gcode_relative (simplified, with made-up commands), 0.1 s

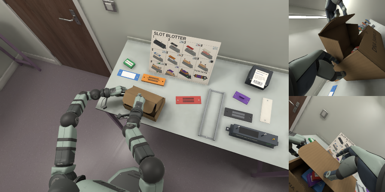R 589 24 189, 39 21 -90, 92 0 40, 39, tips 15 5 105, 13 75 105, 5 37 62, -9 34 55. L 656 146 72, 34 -56 -75, -40 64 -66, 16, tips 12 -20 105, 12 -61 105, 6 -36 62, -8 -33 55. Base. Camera 243 -245 1184, 35 23 -91, 33 -94 -11

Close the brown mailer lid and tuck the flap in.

T1 G91 G1 X0.8 Y-0.8 Z-1.9 A0.2 B1.7 C-2.7 S40.3
T1 M100 (thumb) -0.9 0.3 0.4
T2 G91 G1 X0.0 Y-0.2 Z-1.5 A0.0 B0.0 C0.0 S15.1
